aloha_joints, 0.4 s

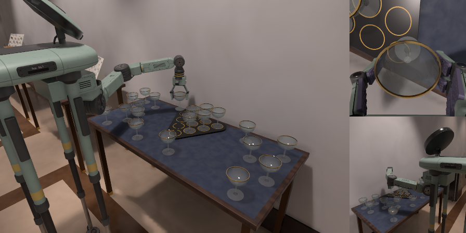R joints -33 99 85 75 82 97 107, 826 -50 147, 0 0 -100, -50 86 0, 87. Torso joints 584. Base. Camera -243 -1039 714, 64 63 -44, 69 -73 -3
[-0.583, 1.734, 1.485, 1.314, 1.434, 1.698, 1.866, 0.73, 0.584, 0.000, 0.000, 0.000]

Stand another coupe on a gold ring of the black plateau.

[-0.342, 1.738, 1.528, 1.066, 1.444, 1.691, 1.620, 0.65, 0.584, 0.000, 0.000, 0.000]
